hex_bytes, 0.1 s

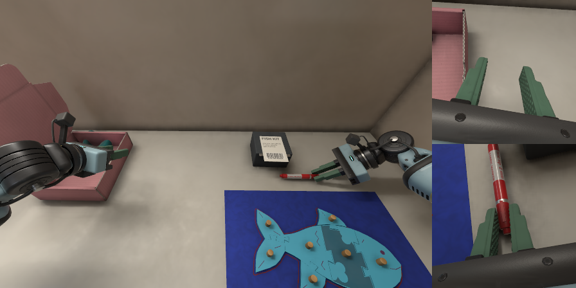R 334 490 333, -74 67 2, 3 -1 100, 14. L -284 376 338, 20 64 75, 97 0 -26, 40. Base. Head 0 46. Camera 512, 0 72 70, 100 0 0

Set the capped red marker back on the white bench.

7F0800810800800800FF4800800800800800800A24800800800800800
